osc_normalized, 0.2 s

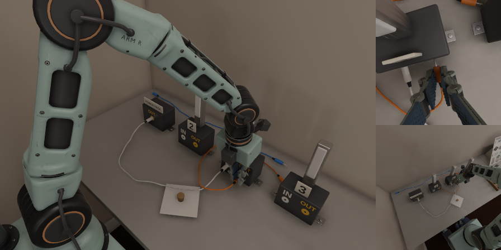R 447 -166 56, 21 0 -98, -4 -100 -1, 10. Camera -37 -382 643, 60 51 -62, 65 -76 1

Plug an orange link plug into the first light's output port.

[0.028, -0.006, 0.002, 0.000, 0.000, 0.000, 1.00]
